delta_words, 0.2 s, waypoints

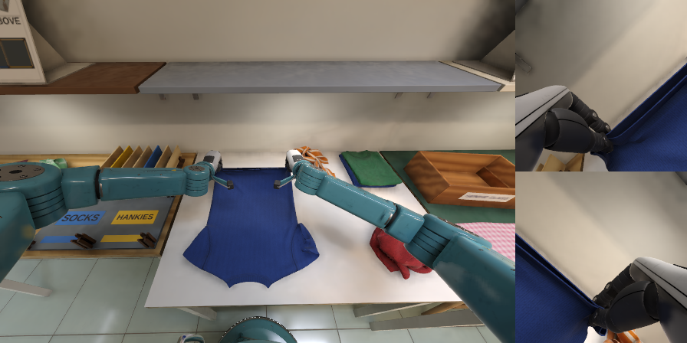R 123 476 482, 0 91 42, -2 -42 91, 0, tips 13 43 125, 22 50 126, 2 52 126. L -152 475 477, -1 91 42, 2 42 -91, 0, tips 13 -45 125, 23 -52 126, 1 -50 127. Base. Head -1 46. Camera 1339, 0 72 70, 100 0 0

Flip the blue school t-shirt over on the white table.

R right 1 down 16 away 10 tipnear 4 cw 1 open 1t506532484i497478489m503488493 L down 16 away 12 tipnear 4 cw 1t506466483i495525487m504513492 B500500500
